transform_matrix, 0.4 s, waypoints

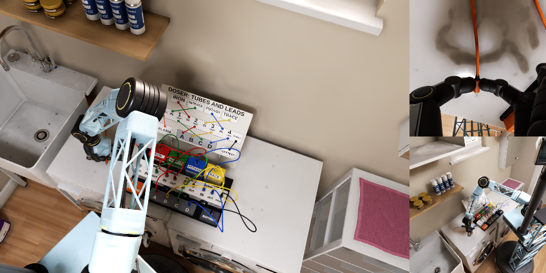R 380 534 36, 4 -9 -99, 72 -69 9, 4, tips 0 -15 158, 30 109 169, 0 12 160, -30 109 169. Base. Camera 169 -161 1401, 39 28 -88, 64 -76 5
matrix: 0.694 0.719 0.039 0.380 0.719 -0.689 -0.093 0.534 -0.040 0.093 -0.995 0.036; gripper: 0.004; thumb: 0.000 -0.015 0.158; index: 0.030 0.109 0.169; middle: 0.000 0.012 0.160; ring: -0.030 0.109 0.169
base: 0.000 0.000 0.000

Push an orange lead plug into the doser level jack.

matrix: 0.690 0.723 0.036 0.374 0.722 -0.685 -0.098 0.549 -0.046 0.094 -0.995 0.120; gripper: 0.000; thumb: 0.000 -0.004 0.151; index: 0.030 0.105 0.171; middle: 0.000 -0.006 0.150; ring: -0.030 0.104 0.172
